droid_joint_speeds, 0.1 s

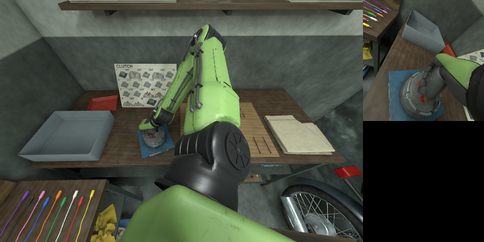R joints -52 109 130 -36 106, 381 -313 96, -1 0 -100, 100 9 -1, 0, tips 20 36 106, 19 55 108, 7 45 70, -10 41 63. Torso joints 772. Base. Head -66 52. Camera 81 -67 670, 25 -56 -79, -91 -41 0

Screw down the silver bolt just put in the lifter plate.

[-0.01, 0.06, 0.02, -0.03, 0.05, 0.95, 0.000, 0.000, 0.000, 0.000, 0.000, 0.000, 0.000, 0.000, 0.000, 0.000, 0.000, 0.000, 0.000, 0.000, 0.000, 0.00, 0.00, 0.00]
